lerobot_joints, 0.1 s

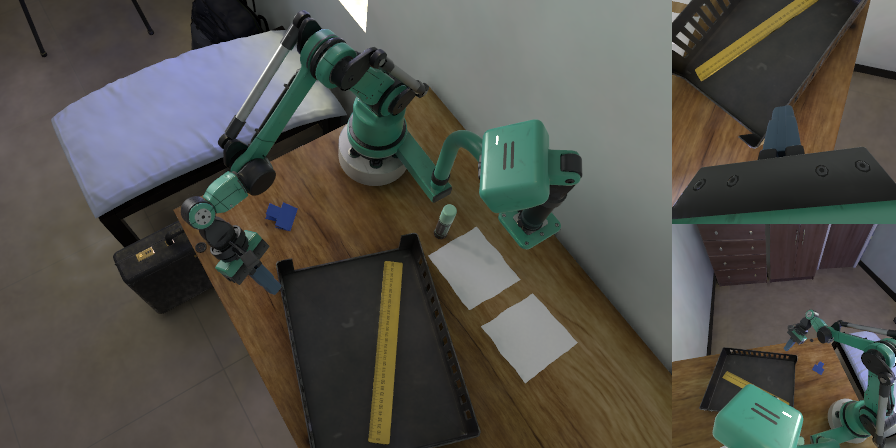R joints -11 36 130 38 99 78, 315 174 99, -27 57 -78, 90 44 1, 0. Camera 371 471 938, -22 -37 -91, -86 51 0
{"j1.pos": -11.2, "j2.pos": 35.9, "j3.pos": 129.9, "j4.pos": 38.1, "j5.pos": 99.0, "j6.pos": 78.3, "grip.pos": 0}

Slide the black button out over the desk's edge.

{"j1.pos": -6.0, "j2.pos": 36.2, "j3.pos": 129.9, "j4.pos": 37.2, "j5.pos": 99.9, "j6.pos": 93.9, "grip.pos": 0}
